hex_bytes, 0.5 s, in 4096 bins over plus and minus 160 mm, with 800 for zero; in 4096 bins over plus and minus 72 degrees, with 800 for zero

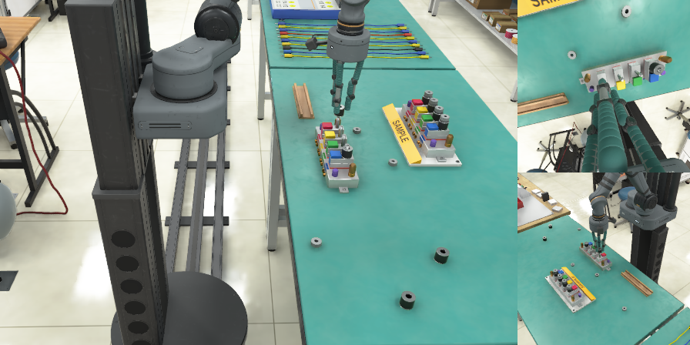R 229 633 1196, 0 100 0, 53 0 -85, 25. Base. Camera 759, 2 58 81, 100 -3 0

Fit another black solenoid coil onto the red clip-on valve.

8097F98A6800800800D8D800800800
